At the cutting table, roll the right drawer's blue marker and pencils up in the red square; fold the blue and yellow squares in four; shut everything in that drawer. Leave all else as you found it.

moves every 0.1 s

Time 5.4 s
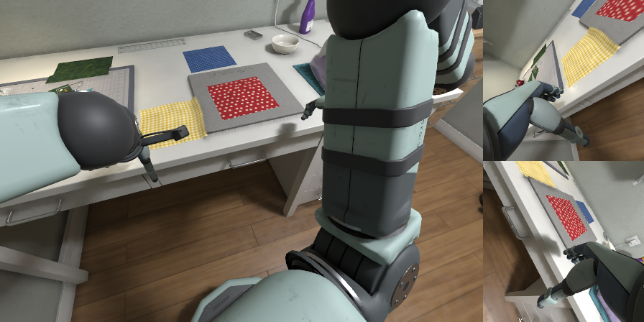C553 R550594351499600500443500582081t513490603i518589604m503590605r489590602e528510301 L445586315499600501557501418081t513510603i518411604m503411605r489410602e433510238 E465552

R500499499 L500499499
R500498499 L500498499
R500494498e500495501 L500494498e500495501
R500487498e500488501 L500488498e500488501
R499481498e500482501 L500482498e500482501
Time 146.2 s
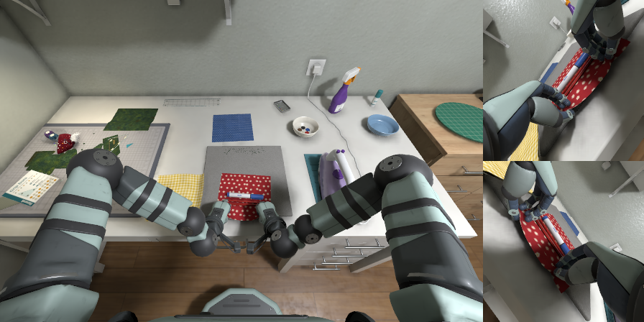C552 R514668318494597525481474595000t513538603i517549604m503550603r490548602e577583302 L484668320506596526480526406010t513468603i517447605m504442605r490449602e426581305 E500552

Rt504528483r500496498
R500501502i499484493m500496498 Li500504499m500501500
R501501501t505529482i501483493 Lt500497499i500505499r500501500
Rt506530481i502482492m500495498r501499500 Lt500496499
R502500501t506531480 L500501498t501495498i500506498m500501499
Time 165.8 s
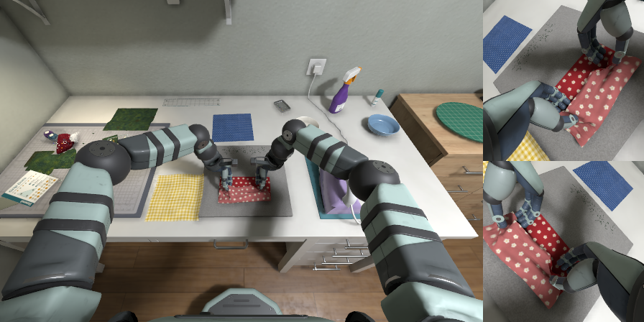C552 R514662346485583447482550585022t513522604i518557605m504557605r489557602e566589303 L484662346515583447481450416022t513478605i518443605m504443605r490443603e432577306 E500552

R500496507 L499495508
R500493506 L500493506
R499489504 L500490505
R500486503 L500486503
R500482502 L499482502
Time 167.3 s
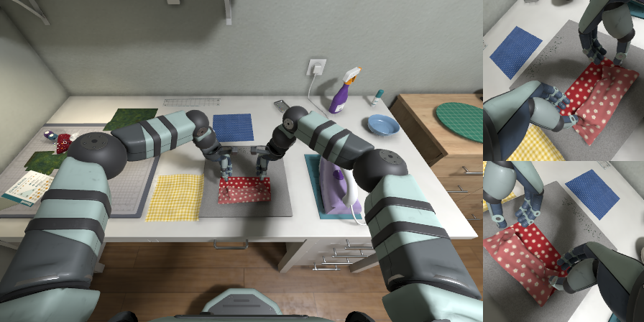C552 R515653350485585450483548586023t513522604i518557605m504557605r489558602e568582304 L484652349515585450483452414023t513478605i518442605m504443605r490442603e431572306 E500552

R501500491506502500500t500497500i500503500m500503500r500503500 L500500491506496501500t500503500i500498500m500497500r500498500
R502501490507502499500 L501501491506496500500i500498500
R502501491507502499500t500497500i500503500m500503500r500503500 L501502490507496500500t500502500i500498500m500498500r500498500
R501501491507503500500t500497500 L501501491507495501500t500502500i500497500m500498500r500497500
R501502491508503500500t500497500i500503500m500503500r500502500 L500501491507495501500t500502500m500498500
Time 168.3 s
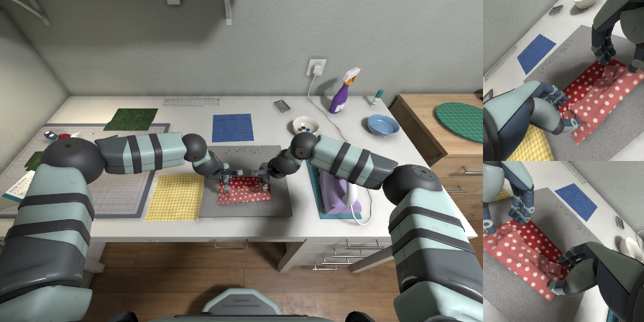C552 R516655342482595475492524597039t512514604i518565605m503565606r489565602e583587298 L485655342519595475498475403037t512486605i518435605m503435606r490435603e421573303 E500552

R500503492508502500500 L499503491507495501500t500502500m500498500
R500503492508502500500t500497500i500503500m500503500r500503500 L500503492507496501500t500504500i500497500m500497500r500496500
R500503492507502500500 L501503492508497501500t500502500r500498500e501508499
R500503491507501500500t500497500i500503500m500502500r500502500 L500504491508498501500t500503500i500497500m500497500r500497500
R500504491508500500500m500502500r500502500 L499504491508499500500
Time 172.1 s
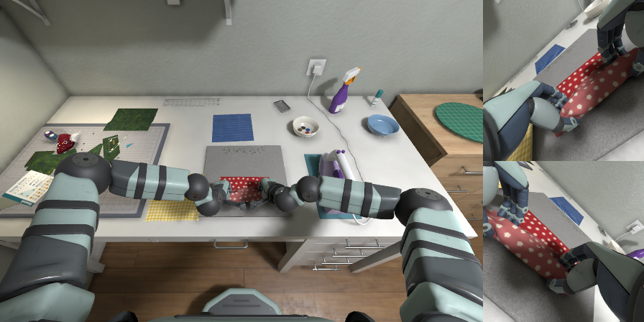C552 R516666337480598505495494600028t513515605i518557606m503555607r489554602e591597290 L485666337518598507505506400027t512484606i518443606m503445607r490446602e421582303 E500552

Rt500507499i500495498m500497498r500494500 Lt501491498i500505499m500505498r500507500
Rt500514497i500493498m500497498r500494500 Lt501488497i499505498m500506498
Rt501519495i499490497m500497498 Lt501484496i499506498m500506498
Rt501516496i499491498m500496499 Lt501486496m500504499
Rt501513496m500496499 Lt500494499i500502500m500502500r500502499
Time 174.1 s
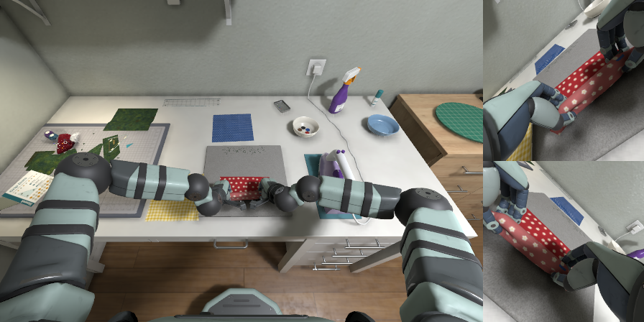C552 R515666337480598504495495600006t514529603i518547605m503546605r490545602e591597291 L485666337518598507505506400007t513472604i517452605m504453605r489453602e420582303 E500552

Lt500490497i500505498m500504498
Lt500488496i500506498
Ri499490496 Lt501487496i500507498m500505498
Lt501486496r500501500
Lt501485495i499507498
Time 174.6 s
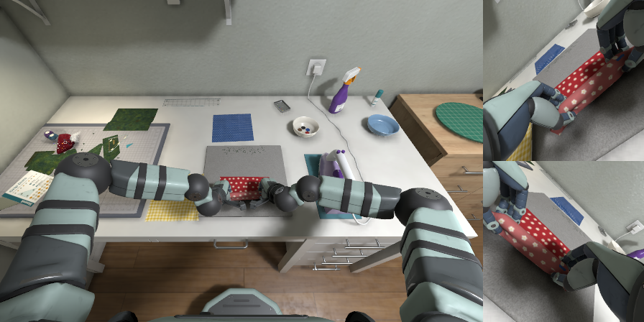C552 R515666337480598504495495600005t513528603i518547605m503546605r490545602e591597290 L485666337518598507505506400006t513472604i518453605m504453605r489453602e420582303 E500552

Lt501484494i499508497m500506498r500501500
Lr500502499
hold
hold
hold
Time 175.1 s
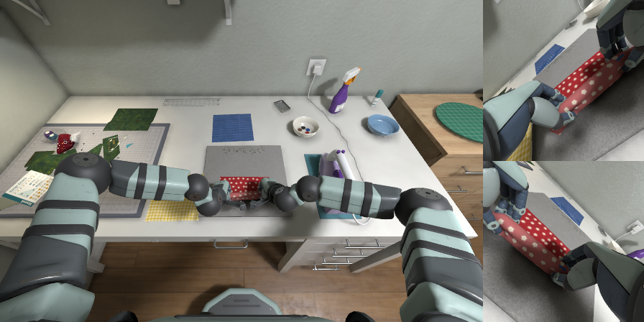C552 R515666337480598504495495600005t513528603i518547605m503546605r490545602e591597290 L485666337518598507505506400006t513472604i517453605m503454605r489454602e420582303 E500552

Lt501483494
hold
hold
hold
hold
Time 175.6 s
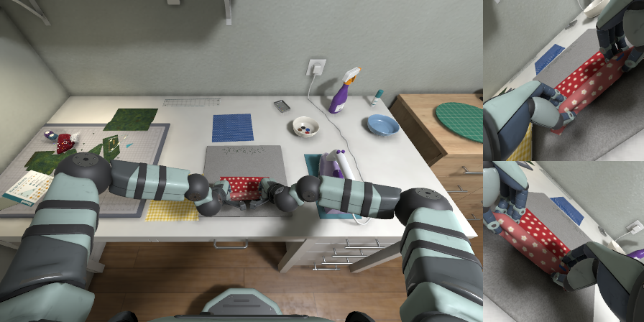C552 R515666337480598504495495600005t513528603i518547605m503546605r490545602e591597290 L485666337518598507505506400006t513472604i517453605m503454605r489454602e420582303 E500552

hold
hold
hold
hold
hold
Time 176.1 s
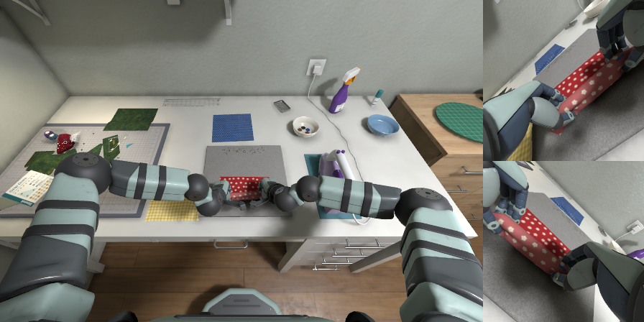C552 R515666337480598504495495600005t513528603i518547605m503546605r490545602e591597290 L485666337518598507505506400006t513472604i517453605m503454605r489454602e420582303 E500552

hold
hold
hold
hold
hold
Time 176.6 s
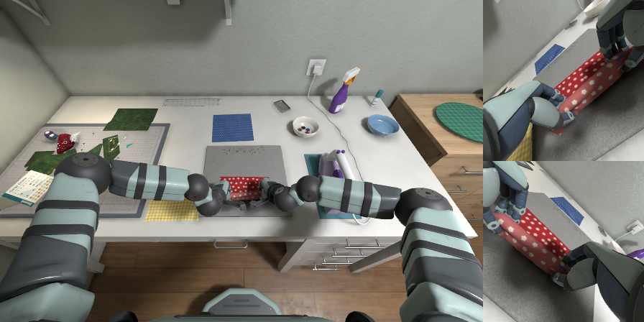C552 R515666337480598504495495600005t513528603i518547605m503546605r490545602e591597290 L485666337518598507505506400006t513472604i517453605m503454605r489454602e420582303 E500552

hold
hold
hold
hold
hold
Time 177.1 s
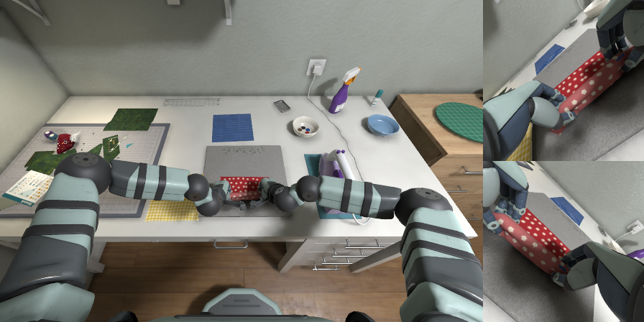C552 R515666337480598504495495600005t513528603i518547605m503546605r490545602e591597290 L485666337518598507505506400006t513472604i517453605m503454605r489454602e420582303 E500552

hold
hold
hold
hold
hold
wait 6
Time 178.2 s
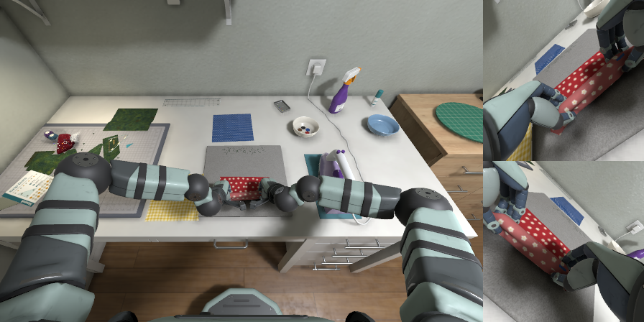C552 R515666337480598504495495600005t513528603i518547605m503546605r490545602e591597290 L485666337518598507505506400006t513472604i517453605m503454605r489454602e420582303 E500552

hold
hold
hold
hold
hold
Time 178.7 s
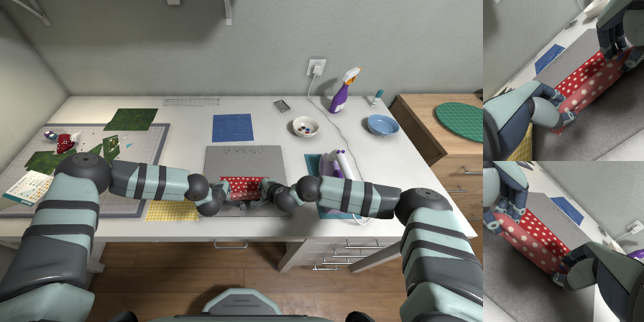C552 R515666337480598504495495600005t513528603i518547605m503546605r490545602e591597290 L485666337518598507505506400006t513472604i517453605m503454605r489454602e420582303 E500552

hold
hold
hold
hold
hold
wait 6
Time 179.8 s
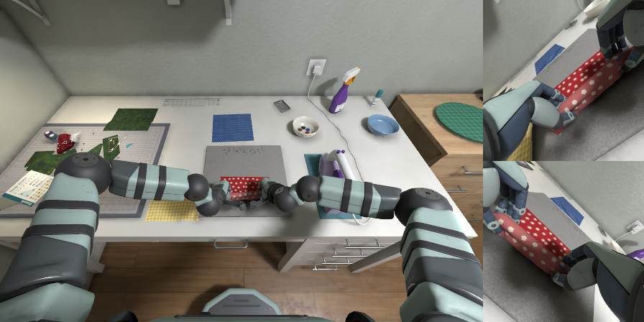C552 R515666337480598504495495600005t513528603i518547605m503546605r490545602e591597290 L485666337518598507505506400006t513472604i517453605m503454605r489454601e420582303 E500552

hold
hold
hold
hold
hold
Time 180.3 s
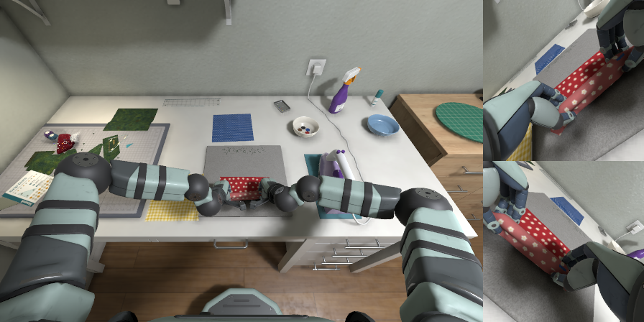C552 R515666337480598504495495600005t513528603i518547605m503546605r490545602e591597290 L485666337518598507505506400006t513472604i517453605m503454605r489454601e420582303 E500552

hold
hold
hold
hold
hold
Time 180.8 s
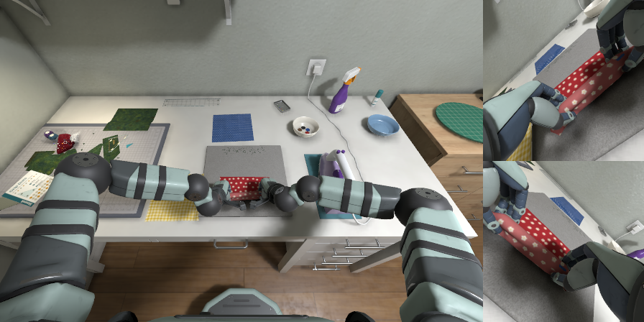C552 R515666337480598504495495600005t513528603i518547605m503546605r490545602e591597290 L485666337518598507505506400006t513472604i517453605m503454605r489454601e420582303 E500552

hold
hold
hold
Rt501514495
R500501499499500500500 L500500499499500500500
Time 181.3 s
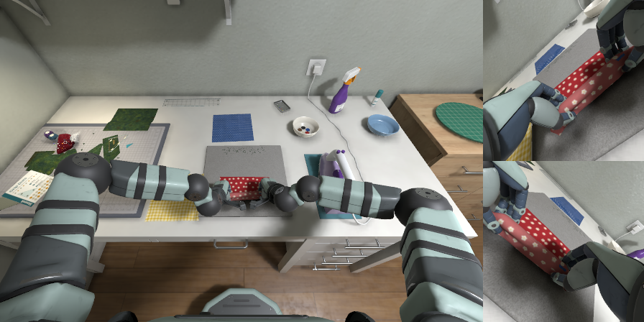C552 R515666337481598504495495600005t513528603i518547605m503546605r490545602e591597290 L485666336518598506505506400006t513472604i517453605m503454605r489454601e420582303 E500552

R500500499497500500500 L500499500497500499500
R500499500495501500500 L499498500495500499500
R499497501494501499500 L499497501494500499500
R500496501493500499500 L500496501493499499500e500499500
R500495501491500500500 L500495501491499499500m500506498e500499500
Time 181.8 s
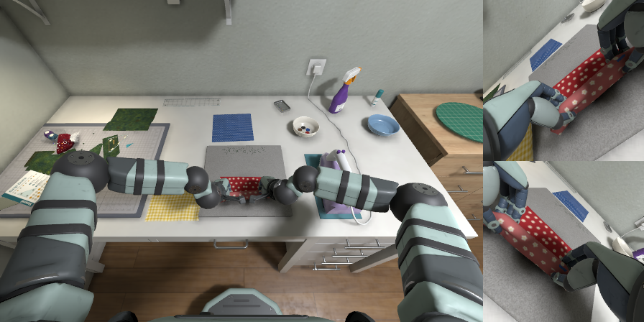C552 R516665337481598494495505600005t513528603i518547605m503546605r490544602e588595292 L485665337520598496505495400006t513472604i517453605m503454605r489454601e420581303 E500552

R500494501490500500500 L500495501490500500500
R500495501490500499500 L500494502491500500500
R500496502491501499500 L500495502491500499500i500508497
R499495502491501500500 L499496502490500499500
R499496501491500500500e489498506 L499496502490500500500
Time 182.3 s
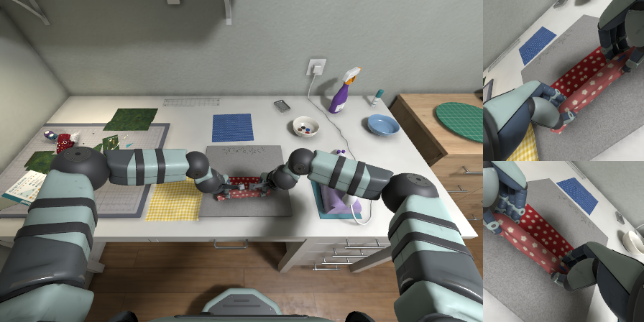C552 R515663338482595477496523597005t513528603i518547605m503546605r490544602e584592296 L485663337521595478505477403005t513472604i518454605m503454605r489454602e421578303 E500552

R500496502490500499500e489498506 L500496502491500500500t501488496i499505498m501505498r501500500
R500497502490500499500 L501496502491500499500t501486496i499506498
R499496502491500500500 L500497502490500499500t501488496i499505498
R499497501491500500500 L500498502490500499500t500492498i500503499m500504499
R500497502490500500500 L500498502491500500500t500491498i500504499
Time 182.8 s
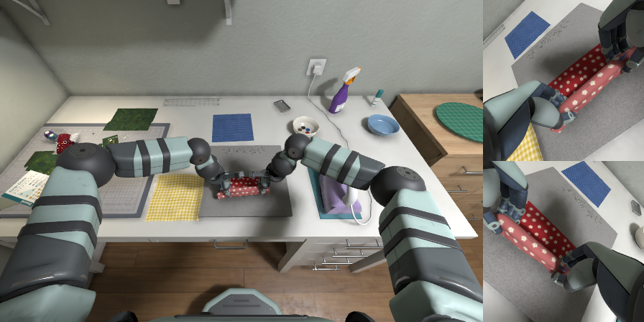C552 R515662339483590460496540591005t513528603i518547605m503546605r490544602e578590299 L485662338522590461505460409006t513472604i518453605m503454606r490453602e424577304 E500552

R500498502490500499500 L500498502491500500500t500492498i500503499
R499499502491500499500e482491508 L500498502491500499500i500504499r499500500
R499499502491500500500 L500499502491500499500t501491497
R499499503491500500500 L500499503491500500500
R500499503491500499500e476489508 L500499503490500500500
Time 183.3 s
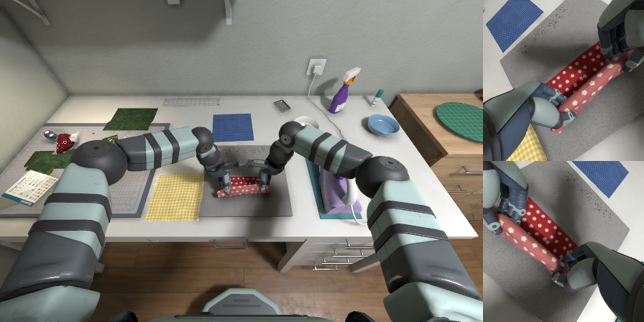C552 R515661341483582446496554584005t513528603i518547605m503546605r490544602e570586303 L485661340522583448504446416006t513472604i518453605m503454606r489453602e430577306 E500552

R500499503491500499500 L500499503490500499500
R500499503491500500500e471489507 L500500503491500499500
R499500502490500500500 L500500503491501500500t501490497
R499500503491500499500e459494504 L500501503491501500500t501491498
R500501502491501499500 L500501503491500500500
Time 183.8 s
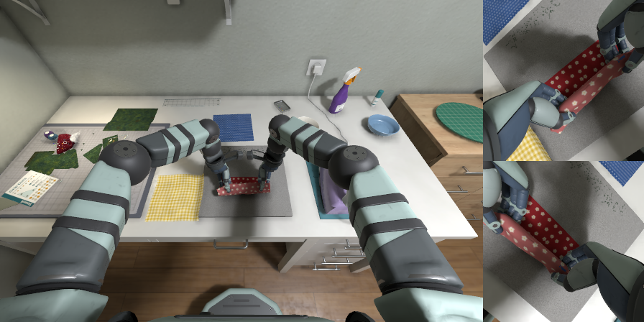C552 R516662343485570431497570571006t513528603i518547605m503546605r490544602e554581306 L485662342523570433503430428006t512472605i518453605m503454606r489453602e441578307 E500552

R500503502491501500500e448507497 L499503502490499500500t501489497i499505498m501505498
R500503502492501500500 L499503501491500500500t501491497m500504498
R499497504495500500500e462515492 L500500502494500499500t501490497
R499495502496500500500e482510495 L501498502496500499500t501488496i500506498m500505498
R500498498497500500500 L501498500497500500500t502487496i500507498r501501500
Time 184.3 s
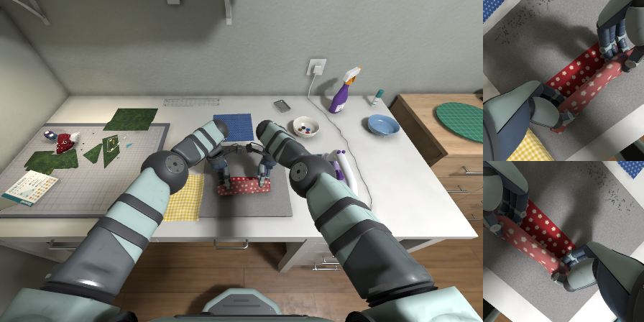C553 R516662345485562423497578563005t513528603i518547605m503546605r490544602e534586303 L485662344523561424503422438005t512472604i518453605m503454606r489453602e459583305 E500552

R501499496498500500500 Lt502485495m501506498
R500500496499500500500 Lt503483494i499508497m501506497
Lt503482493i499509496m501507496r500502499
hold
Lm500507497
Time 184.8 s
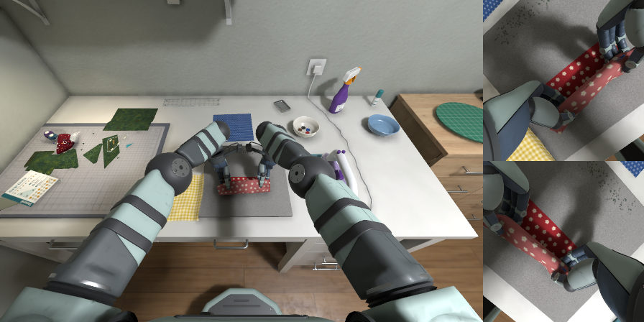C553 R515662345485561422497579562005t513528603i518547605m503546605r490544602e534586303 L485662344523561424503421438005t512472604i517454605m504455606r490454602e461584304 E500552

hold
hold
hold
L500499496
hold
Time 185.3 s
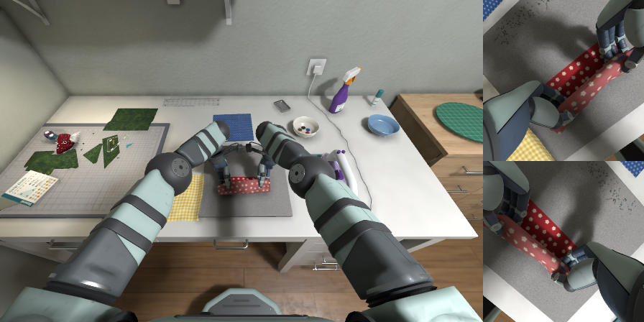C553 R515662345485561422497579562005t513528603i518547605m503546605r490544602e534586303 L485662344523561424503421438005t511472604i517454605m503455606r490454602e461584304 E500552

R500499494 L500499494
R501500492499500500500 L500500493499500500500
R501500491 L500500491
R501500489 L500500490
R501500488499501500500 L499499489499499500500
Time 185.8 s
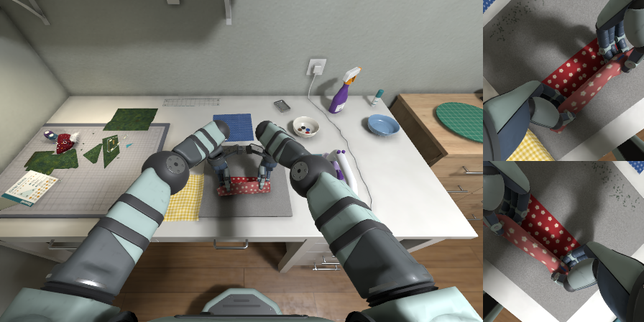C553 R515662342485560421497579561005t513528603i518547605m503546605r490544602e534586303 L485662342523560423503421439005t511472604i517454605m503455606r490454602e459584305 E500552

R501500488498501500500 L499500488
R501502489498500500500 L499501489498500500500
R500503490 L498503490t503484495i500507498m501506497r500501500e494500501
R501504493499500500500 L499504493t503482494i500508497
R501504496 L499504496t502484495
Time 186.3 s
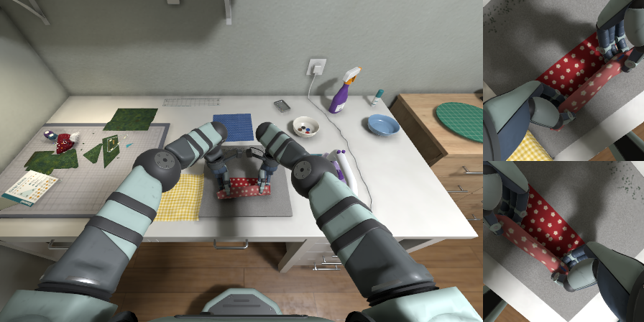C552 R516664339485558420497581559005t513528603i518547605m503546605r490544602e535586303 L485664338523558422503419441005t512472604i518454605m503455606r489454602e455583306 E500552

R501505497 L500505498t502487496i499506498m501505498
R501504497 L500504498
Lt502486496
hold
Lt502484495i500508497m500506497
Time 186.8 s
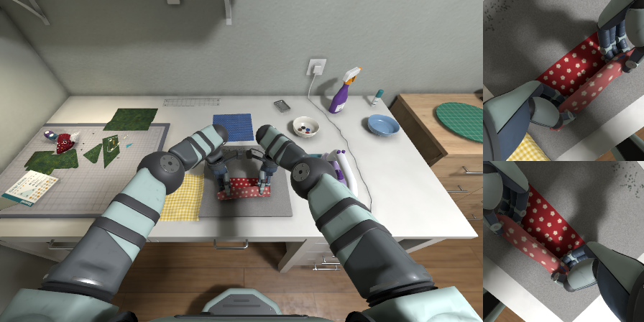C552 R516665340485558420497581559005t513528603i518547605m503546605r490544602e535587303 L485665339523558422503419441005t512472605i517454605m504455606r489454602e457584305 E500552

Lt502486496i500507498
Lm500505497
hold
Lt502485495
Lm500505498
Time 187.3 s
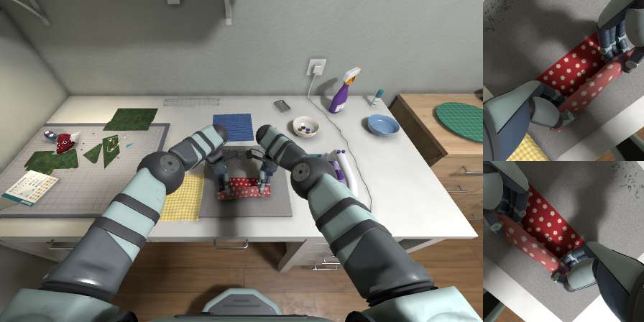C552 R516665340485558420497581559005t513528603i518547605m503546605r490544602e535587303 L485665339523558422503419441005t512472605i518454605m503455606r490454602e457584305 E500552

R500498496t501512496i499492497m500497498r500500499 L499498496t502487496i499505498m500504498r500499500
R501496495t500505499i500499499m500502500r500505500 L499497495t501494498i499499499m500498499r500496500
R501495494t500498501i500506500m500507501r500509500 L499495494t501501499i500493500m500491500r500492500
R501494494t500496501i500507500m500508500r500509500e506494502 L499494494t500504500i500492500m500491500r500492500
R501494495t499495501i500507500m501508500r500507500 L500495495t500506500i500493500m500491500
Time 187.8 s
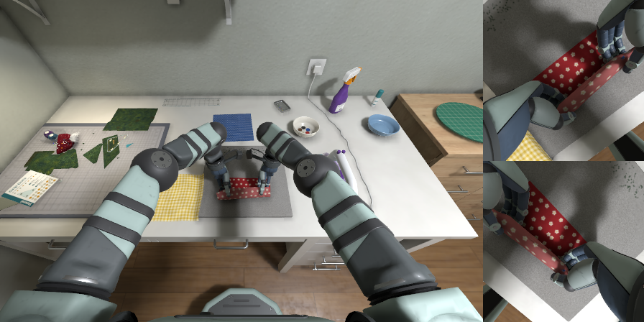C552 R516664338485558420497581559014t513526604i518553605m503552605r490552602e537586304 L485664338523558422503419441013t513474604i518447605m503448606r489447602e454583306 E500552

R501496496i500504500 L500497496
R502499497i500501500m500501500 L498498497t500502500i500499500m501496499
R504500497e505498501 L495499497e494497502
R506499497i500499500e508497502 L492500497m500497500
R508499497m500500501e509497502 L490500497t500499500
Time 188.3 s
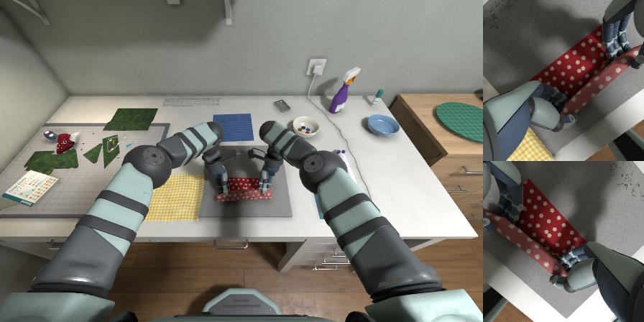C552 R517663338485558420497581559019t512524604i518555605m503555605r490555602e539584305 L484663337523558422503419441019t512477604i518445605m504445604r489445602e451581306 E500552

R509499497e509497502 L489500497
R511499498t500501500e510496502 L487499496t501495499i500503499m500498501r500503500
R512498498i500499500 L485499496t501489497i500506498m500501500r500504500
R512498497 L485499496t501486496i500508498m500502500
R512498497t500501500 L485499497
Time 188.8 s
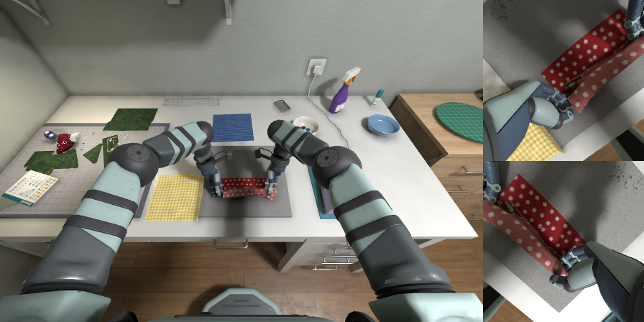C552 R523663339485558420497581559019t513524605i518556605m503555606r490555602e546582306 L476663337523558422503419441004t513465602i518451604m504446604r489449602e444580307 E500552

R513498498i500498500 L485498497t500495499m500502500r500502500
R512497498 L486497497t499512503i500493502m500499501r500496500
R512497497 L487497497
R510496497 L488497497
R510496497 L489496497t500505501
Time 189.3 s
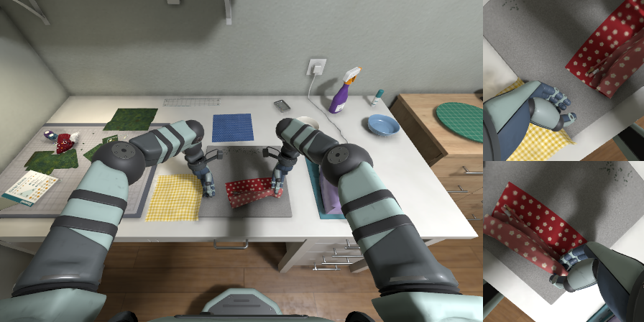C552 R529662339485558420497581559018t513524605i518555606m503555606r490555602e550580306 L469662337523558422503419441016t512475604i518446605m504445605r489445602e438578307 E500552

R508492497 L491492497
R506486497i500498499 L493486497
R503483497 L496483498
R501484497 L499484498
R501489497e501491500 L500489497
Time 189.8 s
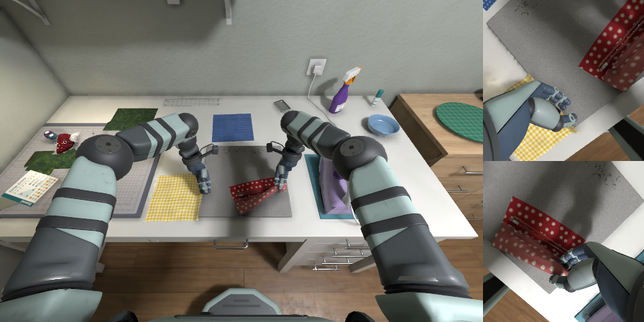C552 R531655339485558420497581559018t513523605i518555605m503555606r490555602e554575306 L467655336523558422503419441018t513476604i518445605m504445605r489445602e434574306 E500552

L500495498
L500498498
Rt500502500
hold
hold
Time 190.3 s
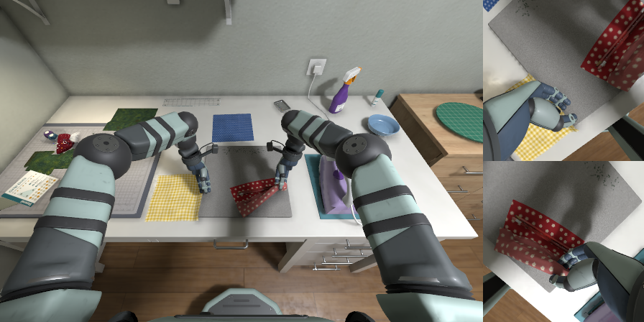C553 R531655339485558420497581559018t513523605i518555605m503555606r490555602e555573306 L467655336523558422503419441018t513476604i518445605m504445605r489445602e433573306 E500552

Rt500502499
R501499496 L500499497
R501499495
L500499497
R500499497
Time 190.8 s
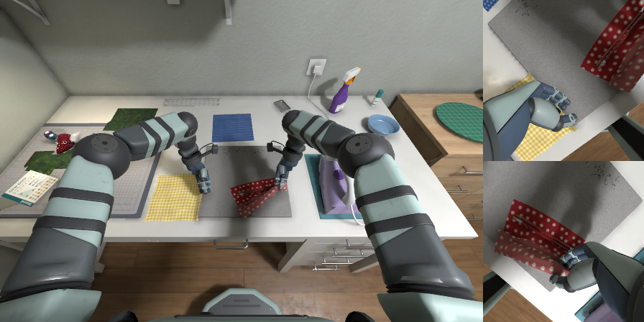C552 R531655338485558420497581559018t513524604i518555605m503555606r490555602e556573306 L467655336523558422503419441018t513476604i518445605m504445605r489445602e433573306 E500552

hold
L500500498
hold
Rt500502500
hold
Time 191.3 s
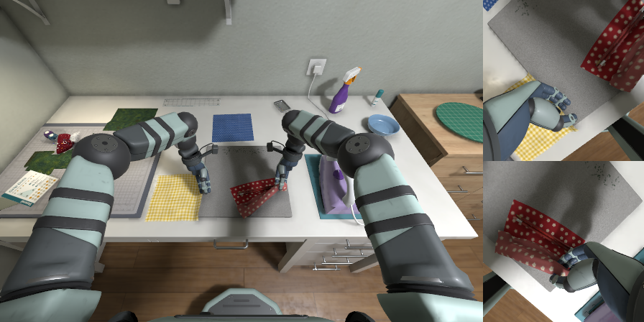C553 R531655338485558420497581559018t513524604i518555605m503555606r490555602e556573306 L467655336523558422503419441018t513476604i518445605m504445605r489445602e433573306 E500552

Ri500498500
hold
Ri500498500
hold
hold
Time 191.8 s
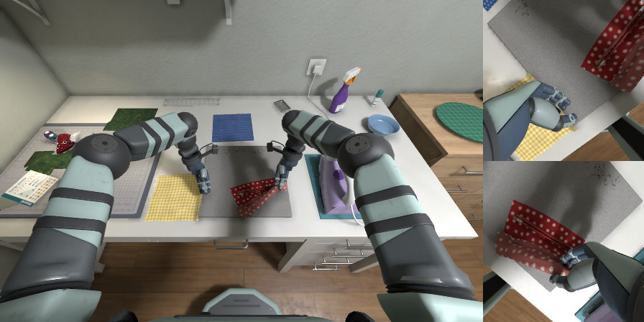C552 R531655338485558420497581559018t513524605i518555606m503555606r490555602e556573306 L467655336523558422503419441018t513476604i518445605m504445605r489445602e433573306 E500552

hold
hold
hold
hold
hold
